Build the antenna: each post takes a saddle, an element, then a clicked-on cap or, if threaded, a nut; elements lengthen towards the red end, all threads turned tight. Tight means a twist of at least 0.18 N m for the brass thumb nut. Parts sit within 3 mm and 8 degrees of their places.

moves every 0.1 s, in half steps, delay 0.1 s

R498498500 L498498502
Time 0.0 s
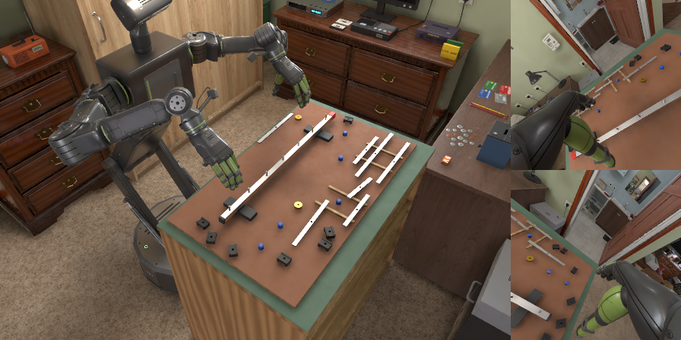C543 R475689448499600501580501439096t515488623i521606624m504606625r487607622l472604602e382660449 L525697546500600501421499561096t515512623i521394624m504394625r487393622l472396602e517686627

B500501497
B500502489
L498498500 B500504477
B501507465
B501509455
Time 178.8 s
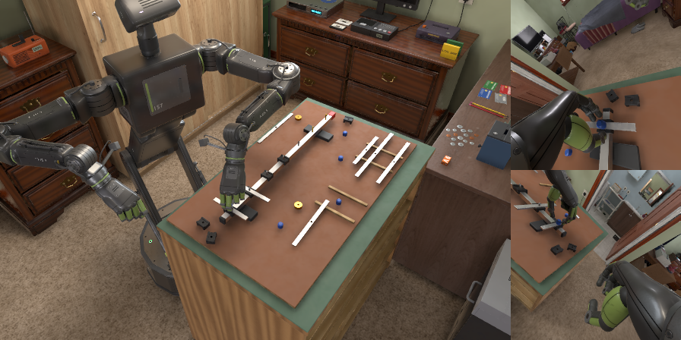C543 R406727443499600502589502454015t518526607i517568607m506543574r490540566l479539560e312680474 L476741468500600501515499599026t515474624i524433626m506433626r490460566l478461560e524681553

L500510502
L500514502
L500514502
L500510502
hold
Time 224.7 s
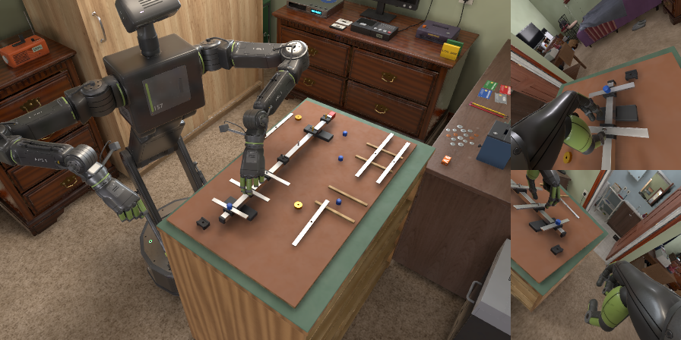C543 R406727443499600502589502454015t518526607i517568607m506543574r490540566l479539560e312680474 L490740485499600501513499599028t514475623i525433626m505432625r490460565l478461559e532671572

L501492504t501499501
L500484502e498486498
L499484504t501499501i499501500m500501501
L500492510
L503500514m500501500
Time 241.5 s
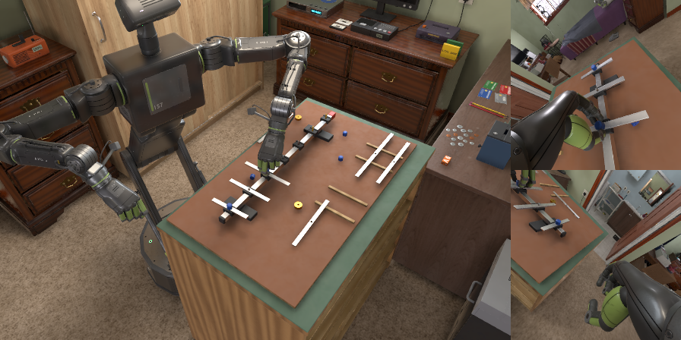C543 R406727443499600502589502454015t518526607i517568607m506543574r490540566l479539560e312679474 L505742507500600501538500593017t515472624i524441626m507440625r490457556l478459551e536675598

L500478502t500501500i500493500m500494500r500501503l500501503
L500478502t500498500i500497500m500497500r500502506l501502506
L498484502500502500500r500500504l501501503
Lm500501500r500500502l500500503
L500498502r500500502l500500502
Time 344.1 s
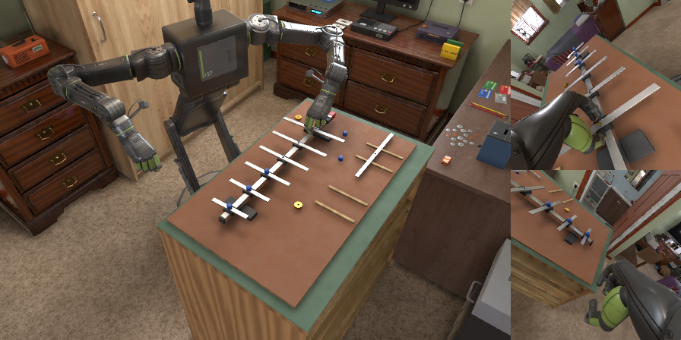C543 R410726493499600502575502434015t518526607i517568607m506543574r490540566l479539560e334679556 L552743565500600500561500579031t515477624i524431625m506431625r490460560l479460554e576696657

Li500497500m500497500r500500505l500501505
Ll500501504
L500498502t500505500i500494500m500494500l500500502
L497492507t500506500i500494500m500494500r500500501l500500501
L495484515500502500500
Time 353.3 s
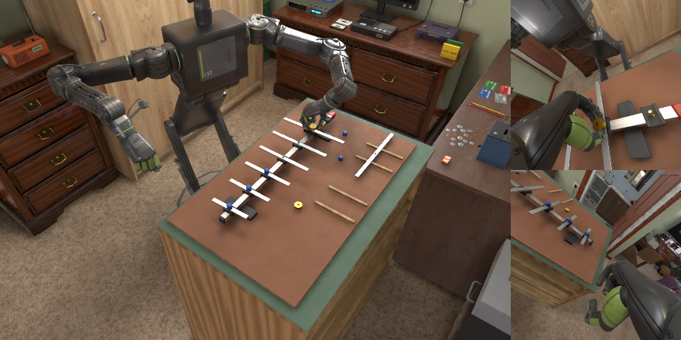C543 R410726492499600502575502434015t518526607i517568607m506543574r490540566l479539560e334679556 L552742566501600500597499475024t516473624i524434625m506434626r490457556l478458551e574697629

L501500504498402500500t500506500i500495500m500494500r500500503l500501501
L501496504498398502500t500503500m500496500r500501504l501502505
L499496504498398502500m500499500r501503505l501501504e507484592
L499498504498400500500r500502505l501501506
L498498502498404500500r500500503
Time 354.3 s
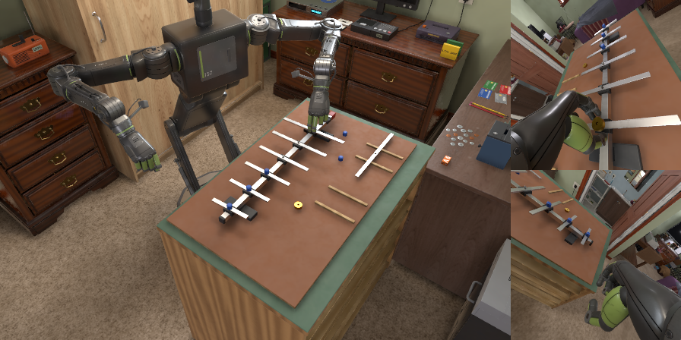C543 R410726493499600502575502434015t518526607i517568607m506543574r490540566l479539560e334680556 L551742566500600501513499599033t515477624i523429625m506430625r490459565l478461559e576692662

L500498500500416500500r500500501
L500500500498410500500
L500500500498404502500
L502498498500400502500
L502498498502398500500
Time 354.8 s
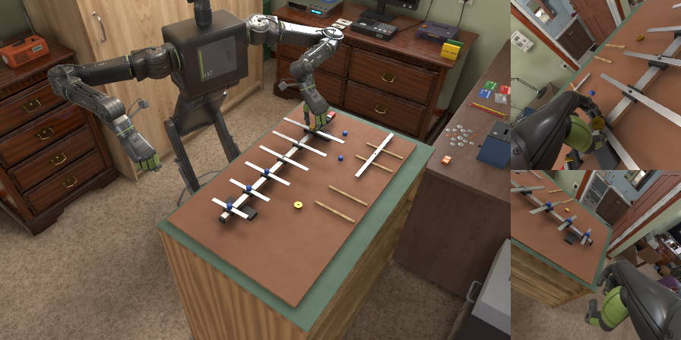C543 R410726493499600502575502434015t518526607i517568607m506543574r490540566l479539560e334680556 L551742566499600500434499575033t515477624i523429625m506430625r490460566l478461559e576698653

L500498500502428498500
L500498502502470500500
hold
hold
L501500504500500500500
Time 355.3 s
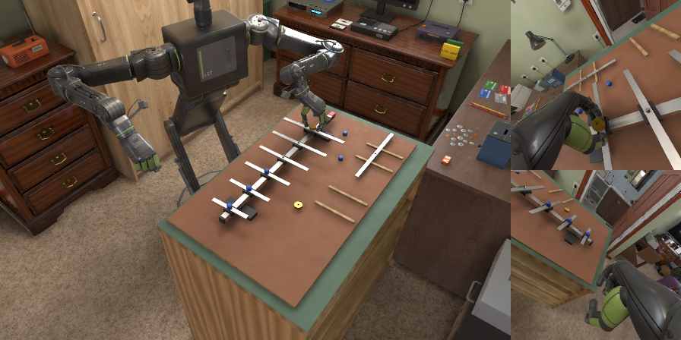C543 R410726493499600502575502434015t518526607i517568607m506543574r490540566l479539560e334680556 L551742566499600500409499542033t515477624i523429625m506430625r490460566l478461559e574704637

hold
Le502490498
L500498500e508468497
Le511452496
Le511448496
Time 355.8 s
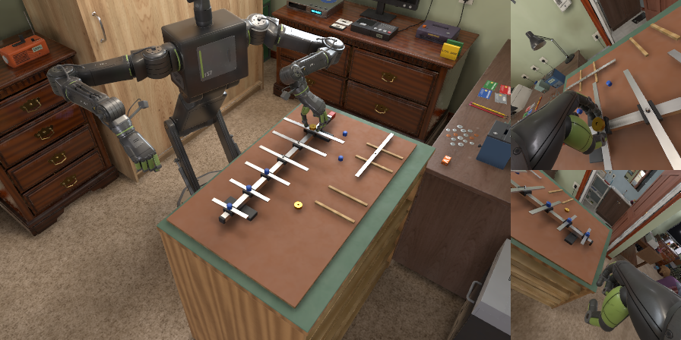C543 R410726492499600502575502434015t518526607i517568607m506543574r490540566l479539560e334679556 L551742566499600500409499542033t515477624i523429625m506430625r490460566l478461559e575698637

Le509448494
Le507446493
Le505448493
Le502444491
Le502446489
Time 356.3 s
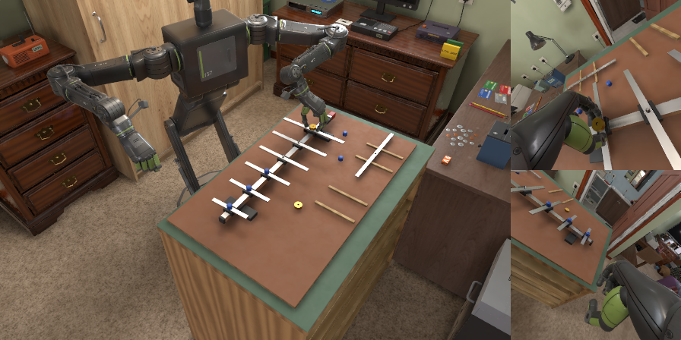C543 R410726493499600502575502434015t518526607i517568607m506543574r490540566l479539560e334680556 L551742566499600500409499541033t515477624i523429625m506430625r490460566l478461559e577687635

L500496502500500498500e498448488
Le495442485
L500498502e494448487
Le497468494
hold
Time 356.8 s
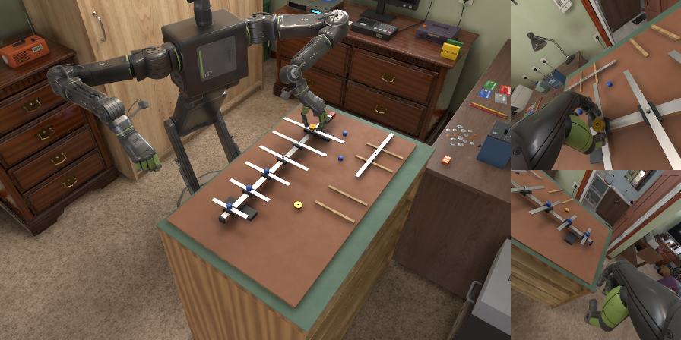C543 R410726493499600502575502434015t518526607i517568607m506543574r490540566l479539560e334680556 L551742566500600500409500541033t515477624i523429625m506430625r490460566l478461559e576671632

hold
hold
L501500504500504500500t500496500i500505500m500505500
L501500504500508500500
L501500504500512500500t499496500i500505500m500505500
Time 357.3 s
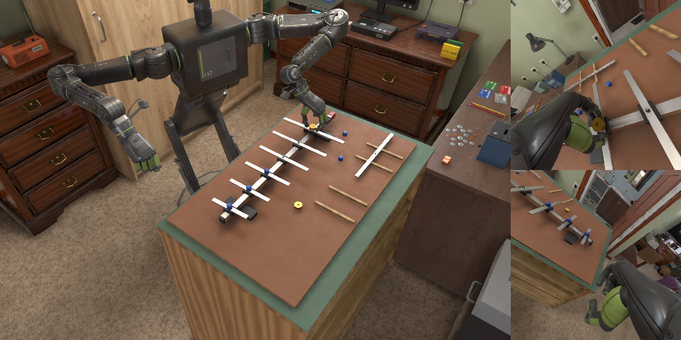C543 R410726492499600502575502434015t518526607i517568607m506543574r490540566l479539560e334680556 L551742566499600500410499543028t516475624i523432626m506432625r490460566l478461559e576671632

L501500504500514500500t499496500i500505500m500505500
L501500504500518500500i500505500m500500499
L499498504500526500500t500501500i500501499m500501499
L499500504500554500500t500496499i500502499m500503499r500500499e504498556
L501500504500584500500t500491497i499505498m500506498r500500497l501500497
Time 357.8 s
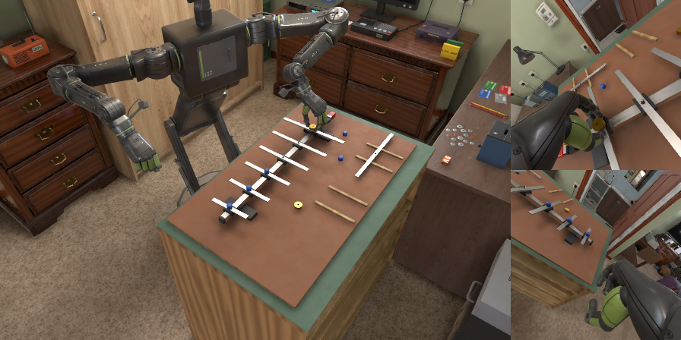C543 R410726492499600502575502434015t518526607i517568607m506543574r490540566l479539560e334680556 L551743566499600501421499561023t515473624i524435626m506434625r490460566l478461559e577671637

L501498504500596500500t501487497i499507498m500507498
L501498504500596500500r500500497e495494570
L501498504500584500500t500489497r500500497l501500498
L501498504500568500500l501500498
L502498502500562500500r500500497l500500498
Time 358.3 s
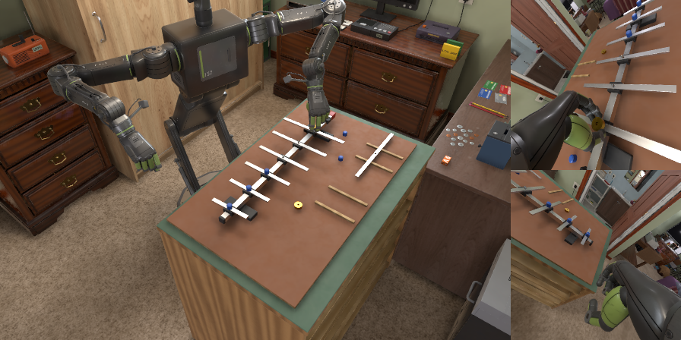C543 R410726493499600502575502434015t518526607i517568607m506543574r490540566l479539560e334679556 L551743566500600501497499600020t516471624i524436625m506435625r490460561l479461555e576670657

L502498502500560500500l500500498
L502498502500558500500r500499497l500500498
L502498502500556500500
L502498502500560500500r500499498l500499498
L502498502500568500500
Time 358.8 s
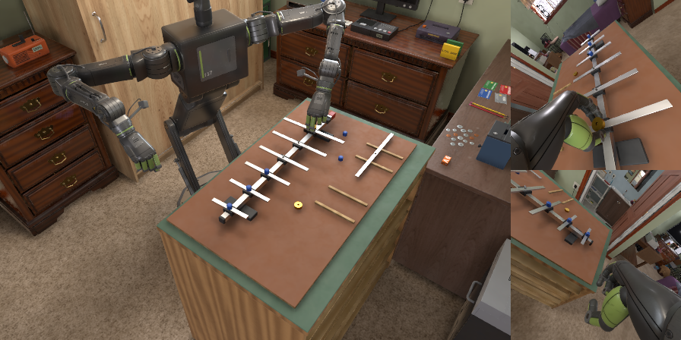C543 R410726493499600502575502434015t518526607i517568607m506543574r490540566l479539560e334679556 L551743566501600501550499586020t516471624i524436625m506436625r490459558l479460552e577670655

L500498502500576500500
L502498502500586500500t499490497r499499499l500499499
L502498502502596500500
L500496502502600498500e496506411
L500498502500600498500
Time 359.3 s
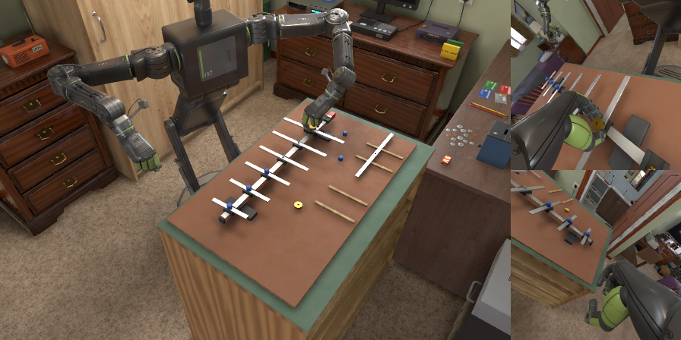C543 R410726493499600502575502434015t518526607i517568607m506543574r490540566l479539560e334679556 L552743566501600500598499521021t516471624i524436625m506436625r490458556l478459551e578675639

L500498500500602500500e484498411
L500496500502600500500
L500496500502600498500
L500496500500600498500e474496425
L500496502500602498500
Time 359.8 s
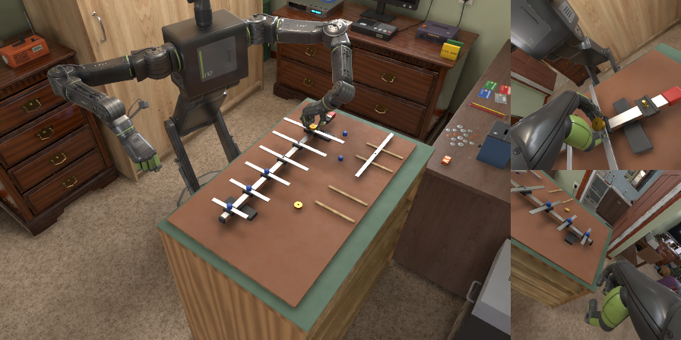C543 R410726492499600502575502434015t518526607i517568607m506543574r490540566l479539560e334679556 L552743566500600499574500433021t516471624i524436625m506436625r490458556l478459551e572675617

L500496502499602496500e474484446
L498496500499600496500
L498496502499600496500
L500496502500574498500e488486480
L500496500500534498500t498489497r500499499l500499500
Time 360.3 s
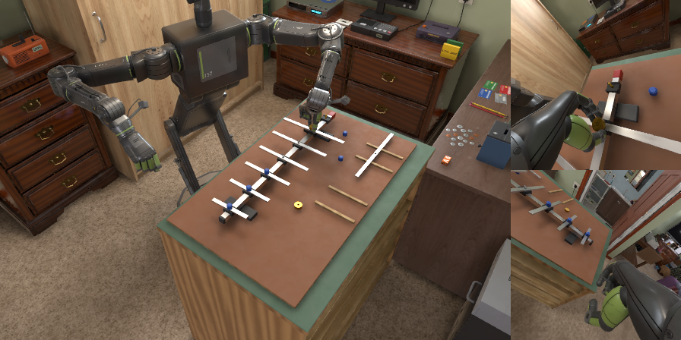C543 R410726493499600502575502434015t518526607i517568607m506543574r490540566l479539560e334680556 L552743566500600499501499400021t516472624i524436625m506436625r490458556l478459551e568673608

L500496502500508498500
L500496502
Lt498491498i499505499m500505498
Lt497493498i500504499m500504498
Lt498495499i500503500m500503499
